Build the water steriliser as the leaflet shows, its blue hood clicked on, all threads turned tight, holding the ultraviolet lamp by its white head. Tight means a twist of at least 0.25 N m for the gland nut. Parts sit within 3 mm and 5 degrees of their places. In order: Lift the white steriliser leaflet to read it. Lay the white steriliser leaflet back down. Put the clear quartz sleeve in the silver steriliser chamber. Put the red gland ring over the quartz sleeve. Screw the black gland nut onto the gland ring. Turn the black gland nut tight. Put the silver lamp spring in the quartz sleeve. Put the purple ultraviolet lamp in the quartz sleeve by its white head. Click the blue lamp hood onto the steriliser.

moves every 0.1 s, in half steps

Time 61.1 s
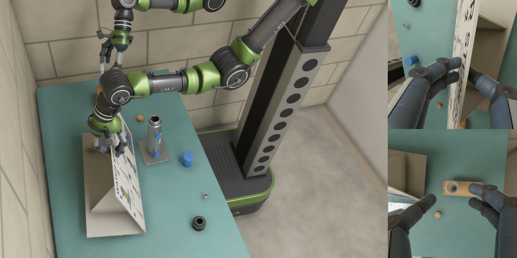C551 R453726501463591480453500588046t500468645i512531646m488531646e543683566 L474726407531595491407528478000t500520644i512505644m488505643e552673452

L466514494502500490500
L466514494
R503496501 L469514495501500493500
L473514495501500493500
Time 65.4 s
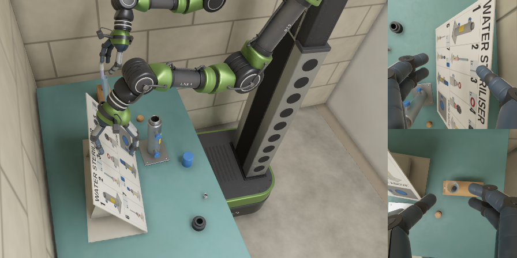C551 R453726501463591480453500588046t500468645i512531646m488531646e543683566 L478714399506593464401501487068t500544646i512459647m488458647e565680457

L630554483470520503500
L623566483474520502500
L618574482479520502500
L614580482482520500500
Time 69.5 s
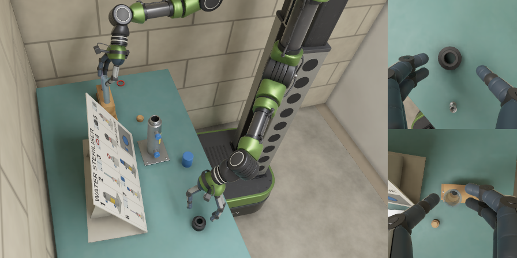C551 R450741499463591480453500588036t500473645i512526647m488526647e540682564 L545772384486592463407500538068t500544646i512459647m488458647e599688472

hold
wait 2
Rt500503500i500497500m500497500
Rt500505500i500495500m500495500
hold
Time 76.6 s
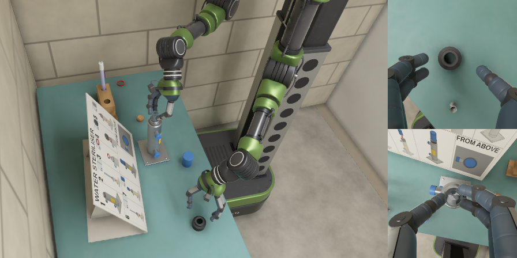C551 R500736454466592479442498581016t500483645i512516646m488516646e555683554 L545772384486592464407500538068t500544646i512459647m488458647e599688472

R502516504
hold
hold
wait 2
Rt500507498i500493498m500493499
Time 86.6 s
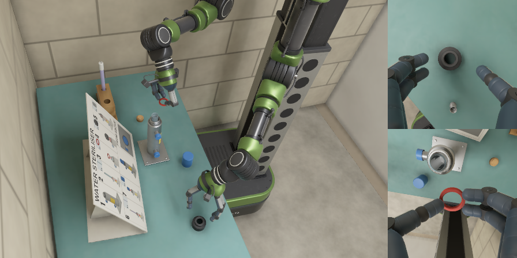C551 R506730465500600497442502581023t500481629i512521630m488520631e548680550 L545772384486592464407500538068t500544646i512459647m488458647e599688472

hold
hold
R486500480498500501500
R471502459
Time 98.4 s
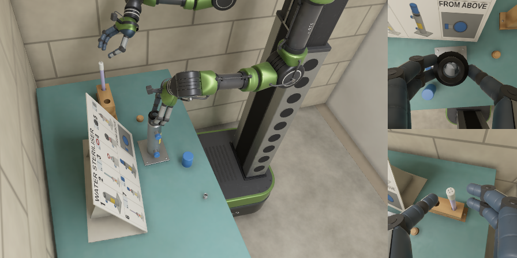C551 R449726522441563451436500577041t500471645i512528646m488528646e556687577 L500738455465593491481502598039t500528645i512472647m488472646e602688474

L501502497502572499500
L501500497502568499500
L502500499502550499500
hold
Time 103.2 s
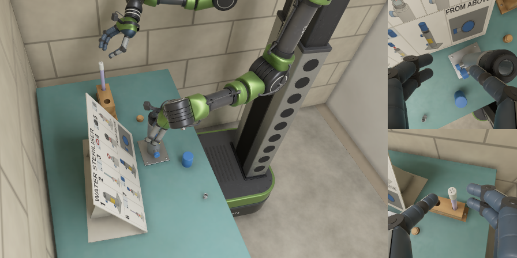C551 R449726521440563451436500577041t500471645i512528646m488528646e556687577 L497739437462592508519499598050t500532645i512465646m488465646e587687465

L431498545t500500501
L467496569t500503501
L505496578t500505501
R508494503 L538496568t500506500
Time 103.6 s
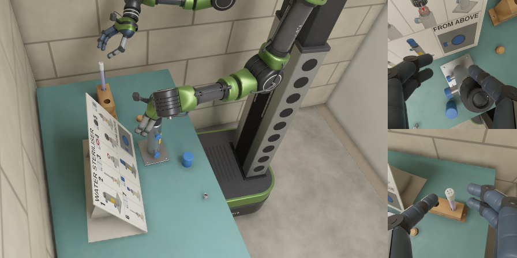C551 R448726522441564451436500577041t500471645i512528646m488528646e556687577 L490739446462592507518500598050t500531645i512465646m488465646e585687465

L558500550t500507500
L567500523t500506500
L565500502
L547498492
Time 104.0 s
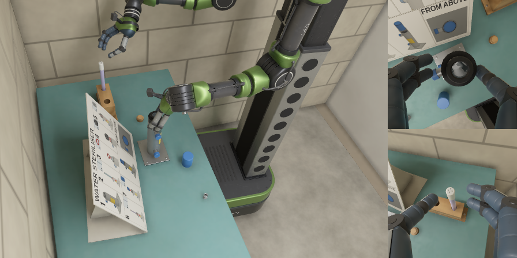C551 R449726522441563451436500577041t500471645i512528646m488528646e556687577 L502739452462592507517500598058t500540646i512465646m488465646e595688471

hold
Lt500498500
Lt500498500
Lt500498500
L502496504500494500500t500500499i500497500m500497500
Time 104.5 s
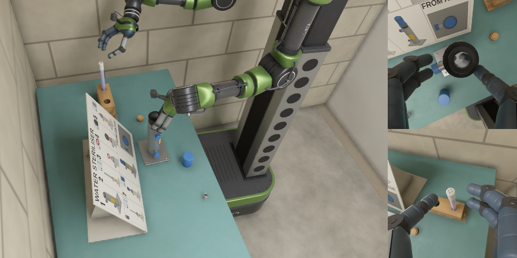C551 R449726522441564451436500577041t500471645i512528646m488528646e556687577 L503739451462592507518500598057t500539646i512465646m488465646e597688472

L501494515500466500500t500500499
L500492527500432500500i500498500
L490492529500406500500t500500501
L482494522500396500500
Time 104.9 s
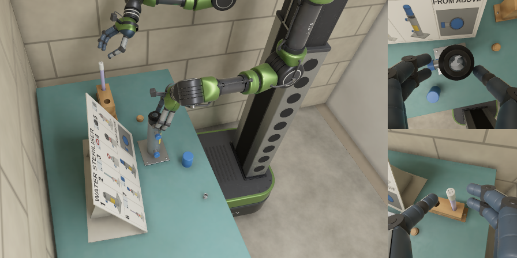C551 R449726522441564451436500577041t500471645i512528646m488528646e556687577 L503739453462592498494500600059t500539645i512462646m488462646e605688475

L480496514499394503500
L486498509499394503500
L493496504499394503500
L495496504499394503500
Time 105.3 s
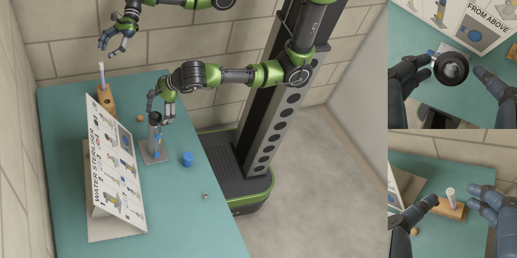C551 R449726522441563451436500577041t500471645i512528646m488528646e556687577 L500739455472593475436501577060t500539646i512462646m488462646e611688476

L495494504499396503500
L494494505498402505500
L494494505500430504500
L496494502500462504500
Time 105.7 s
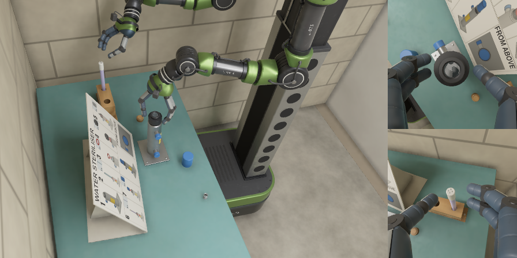C551 R449726522441563451436500577041t500471645i512528646m488528646e556687577 L499739455491592462403501523060t500539646i512462646m488462646e608688473

hold
hold
hold
L503498501t500496499i500504500m500504500
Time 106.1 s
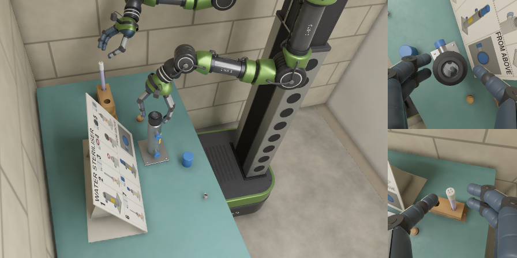C551 R449726522441563451436500577041t500471645i512528646m488528646e556687577 L499739455493592462402500518060t500539646i512462646m488462646e607688473

Lt500495499i500505500m500505500
Lt500495499i500505500
Lt500495500i500505500m500505500
Lt500495500i500505500m500505500
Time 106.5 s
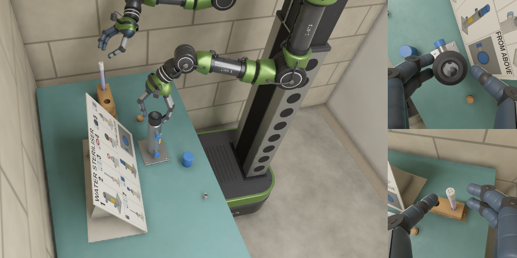C551 R449726522441563451436500577041t500471645i512528646m488528646e556687577 L499739455493592462402500518051t500534645i512467647m488466646e607688473

Li500501500
Lt500496500i500499500m500499500
Lt500496500i500499500
Lt500499500
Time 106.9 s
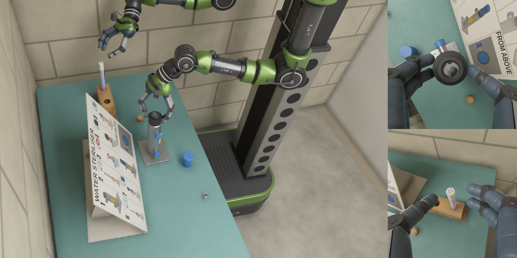C551 R449726522441563451436500577041t500471645i512528646m488528646e556687577 L499739455493592462402500518045t500529645i512467647m488468646e607688473

Lt500493498i500507499m500507499
Lt500484495i500515497m500515497
Lt500478492i500520495m500520496
L504498500500504500500
L506498499499522498500t500478492i500519495m500519495
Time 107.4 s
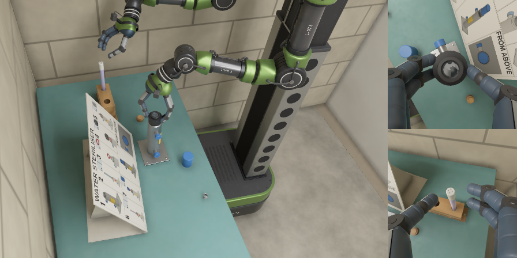C551 R449726522441563451436500577041t500471645i512528646m488528646e556687577 L499739455493592462402500518040t500527644i512469646m488470646e607688473

L510498497499544498500
L512498497499562498500
L512498497500568500500
L511498495500570500500
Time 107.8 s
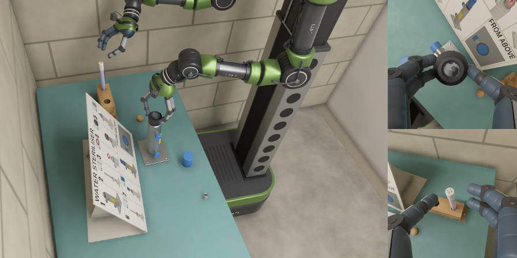C551 R449726522441563451436500577041t500471645i512528646m488528646e556687577 L500739455483592465412501547039t500527644i512470646m488471646e611688474

L509498496501572502500m500517496
L508498494501572502500
L506498495501568502500
L505498496500548500500
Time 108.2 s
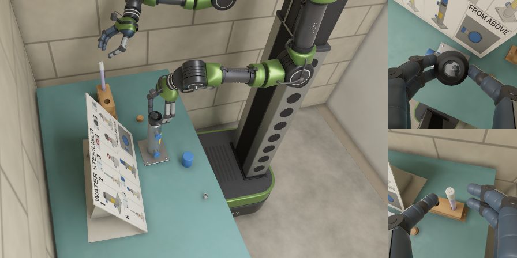C551 R449726522441563451436500577041t500471645i512528646m488528646e556687577 L500739455470592476438500578039t500528644i512471646m488472646e612688476

hold
hold
L504498498
hold
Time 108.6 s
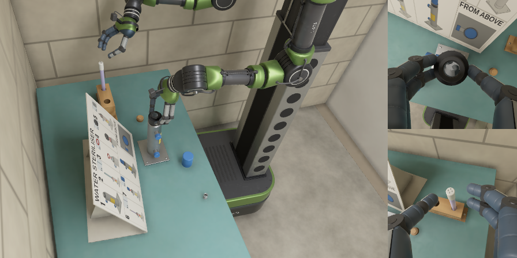C551 R449726522441563451436500577041t500471645i512528646m488528646e556687577 L500739455467592479447500585039t500528644i512471646m488472646e611688477

L504498498498504501500
L505498497500522500500
L506498499500540500500
L506498499500556500500
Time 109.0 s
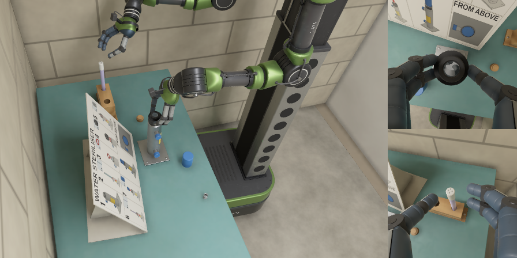C551 R449726522441563451436500577041t500471645i512528646m488528646e556687577 L500739455465592483456500590039t500528644i512471646m488472646e610688477

L505498497500562500500
L505498497500564500500
L505498497500560500500
L504496498500542500500
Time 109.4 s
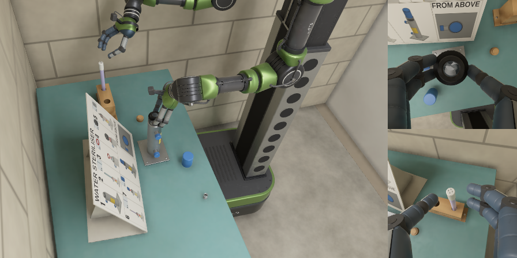C551 R449726522441563451436500577041t500471645i512528646m488528646e556687577 L501739455461592496491500600039t500527644i512471646m488471646e603688475

hold
hold
hold
hold
L504498500500516500500
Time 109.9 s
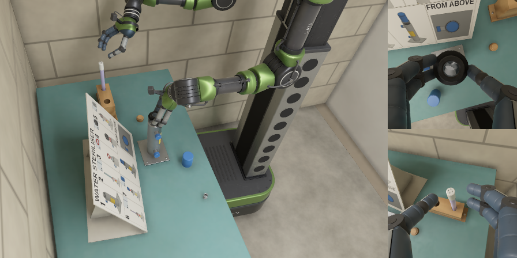C551 R449726522441563451436500577041t500471645i512528646m488528646e556687577 L501739455461592500501500600039t500527644i512470646m488471646e601688474

L504498500500530500500
L506498499500542500500
L504496500500544500500
L504496500502532499500
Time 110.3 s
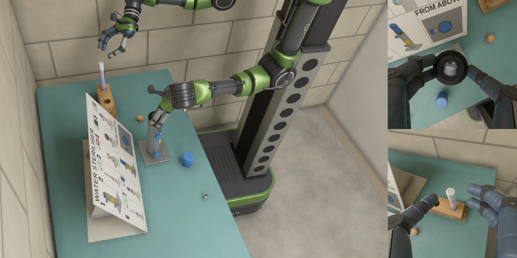C551 R449726522441564451436500577041t500471645i512528646m488528646e556687577 L501739455461592508520501598039t500527644i512470646m488471646e596688472

hold
hold
hold
hold
L505498502500498500500t500489497i500510498m500509498
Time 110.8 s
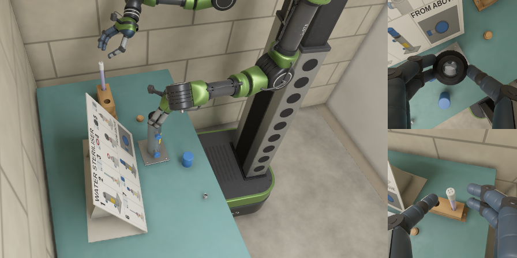C551 R449726522441564451436500577041t500471645i512528646m488528646e556687577 L501739455463592511528500596039t500527644i512470646m488471646e594688471

L506498504500494500500t500501500i500501500m500501500
L506498504500490500500t500502500i500499500m500499500
L506498504500482500500t500503500i500498500m500498500
L504498505500454500500t500504500i500497500m500497500
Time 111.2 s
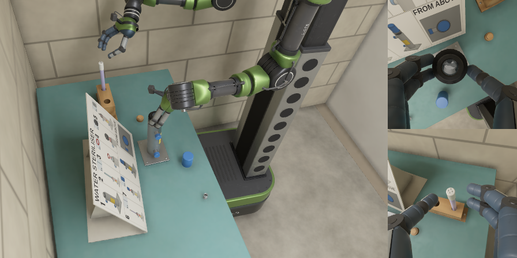C551 R449726522441563451436500577041t500471645i512528646m488528646e556687577 L501739455462592508521500598045t500529644i512466647m488468646e596688471

L503498505500424500500t500507501i500495500m500494500
L501496506498402501500t500507501m500495500
L499494507498394501500i500498500
L499494507499392503500t500503500
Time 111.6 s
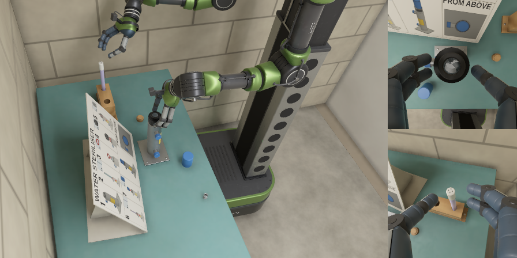C551 R449726522441563451436500577041t500471645i512528646m488528646e556687577 L501739455465593486466501594056t500536645i512463647m488463646e607688476

L496496506499392503500t500502500
L495496504499394503500
L495494503499394503500
L493494504498396505500
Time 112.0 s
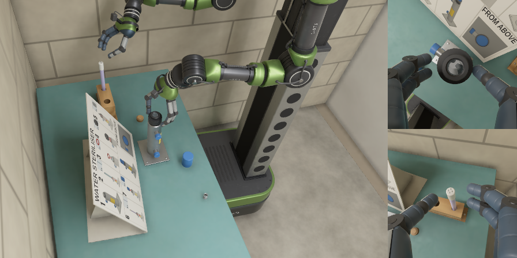C551 R449726522441563451436500577041t500471645i512528646m488528646e556687577 L501739455481593467417502555058t500538645i512463647m488463646e612688475

L494494505498400505500
L494494505498426505500
L497494504500458504500
hold
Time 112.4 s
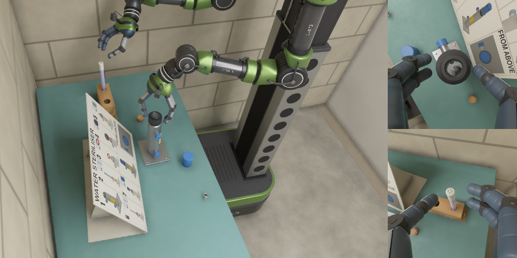C551 R449726522441564451436500577041t500471645i512528646m488528646e556687577 L500739456493592461402500518058t500538645i512463647m488463646e608688473

hold
hold
hold
hold
L498498496t500495500i500505500m500505500
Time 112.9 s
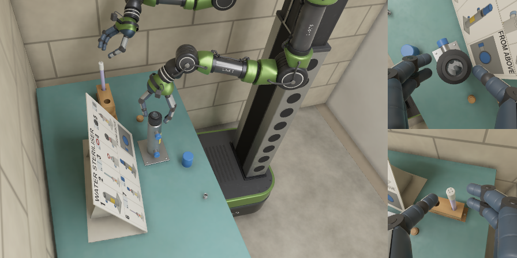C551 R449726522441563451436500577041t500471645i512528646m488528646e556687577 L500739456493592461402500518058t500538645i512463647m488463646e608688473

L496496495
L496496495t500495500i500505500m500505500
Lt500495500i500506500m500505500
Lt500495500i500506500m500505500
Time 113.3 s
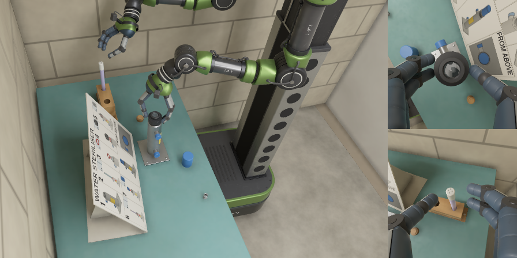C551 R449726522441563451436500577041t500471645i512528646m488528646e556687577 L499739455493592461402500518047t500532645i512468647m488468647e607688473

Lt500495500i500506500m500505500
Lt500500501i500501499m500501500
Lt500492498i500507498m500506499
Lt500482494i500514496m500513496
Lt500476491i500519495m500519495
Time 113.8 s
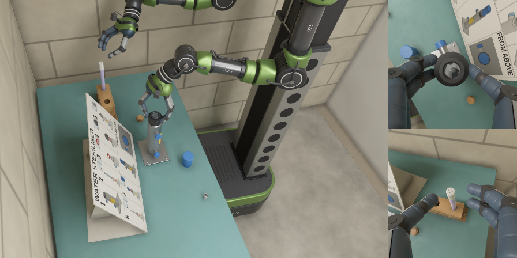C551 R449726522441563451436500577041t500471645i512528646m488528646e556687577 L499739455493592461402500518041t500529645i512471646m488471646e607688473

hold
L504496500500502500500t500477492i500519495m500519495
L504496500500520500500
L506496499500540500500
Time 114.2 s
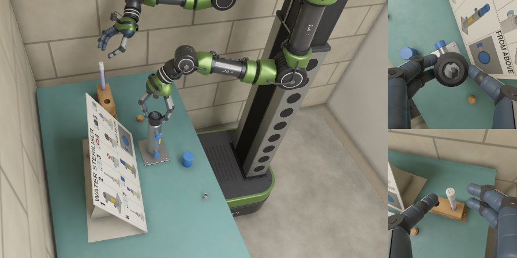C551 R449726522441564451436500577041t500471645i512528646m488528646e556687577 L499739455492592462402500521039t500528645i512472646m488471646e608688473

L507496501500556500500
L508496498500562500500
L508496498500562500500
L506496499501560502500
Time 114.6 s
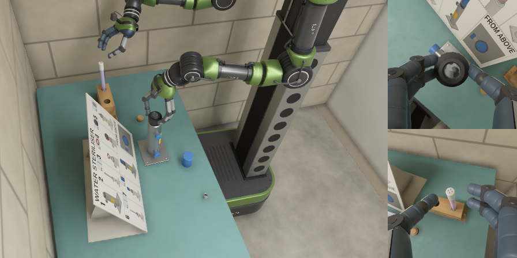C551 R449726522441563451436500577041t500471645i512528646m488528646e556687577 L500739455481592466414501552039t500528645i512472646m488472646e612688475

L504496500501542502500
L504496500501524502500
hold
hold
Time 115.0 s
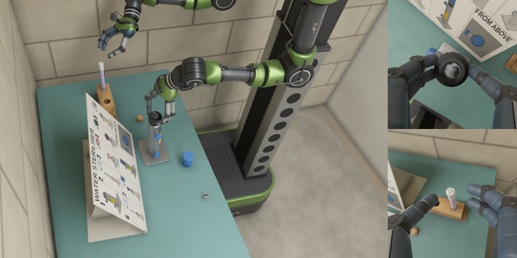C551 R449726522441564451436500577041t500471645i512528646m488528646e556687577 L500739455474592471426500567039t500528645i512472647m488472646e612688476

hold
L504496500500520500500
L504496500500540500500
L505496497500556500500
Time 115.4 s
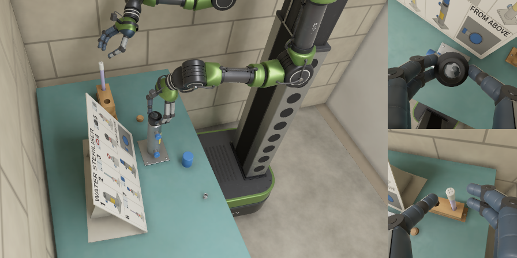C551 R449726522441563451436500577041t500471645i512528646m488528646e556687577 L500739455471592475436501576039t500528645i512472647m488472646e612688476

L505496497501562502500
L505496497501564502500
L505496497500560500500
L504496498500542500500
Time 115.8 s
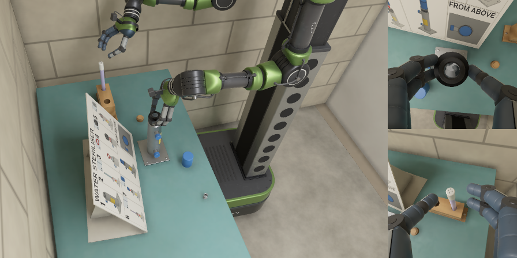C551 R449726522441563451436500577041t500471645i512528646m488528646e556687577 L500739455464592485463500593039t500528645i512472647m488472646e608688476

L504496498500522500500
hold
hold
hold
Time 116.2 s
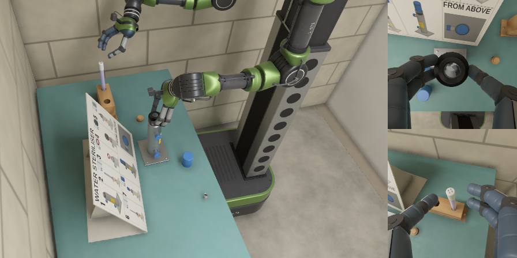C551 R449726522441563451436500577041t500471645i512528646m488528646e556687577 L500739455462592489472500596039t500528645i512472647m488472646e606688476

L504496500500520500500
L504496498500542500500
L505496497500558500500
L505496497502562499500
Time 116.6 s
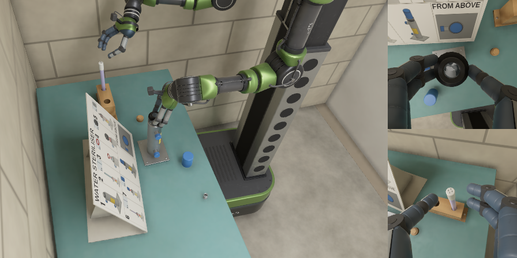C551 R449726522441564451436500577041t500471645i512528646m488528646e556687577 L500739455461592498495501600039t500528645i512472647m488472646e603688475

L503496496502562499500
L503496496502560499500
L504496498500542500500
hold
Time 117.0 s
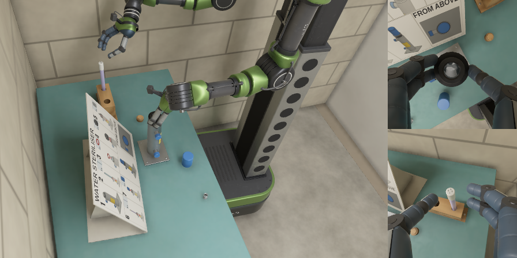C551 R449726522441564451436500577041t500471645i512528646m488528646e556687577 L500739454462592510525500597039t500528645i512472647m488471646e595688471

hold
hold
hold
L504496500500498500500t500488497i500510498m500510498
L504496503500494500500t500501500i500501500m500501500
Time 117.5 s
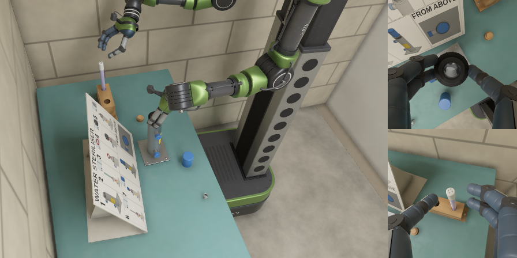C551 R449726522441563451436500577041t500471645i512528646m488528646e556687577 L500739454462592510527500596039t500528645i512472647m488471646e594688470

L504496503500490500500t500501500i500499500m500499500
L504496503500482500500t500502500i500497500m500497500
L504496503500454500500t500503500i500497500m500497500
L503496505500424500500t500507500i500493500m500494500
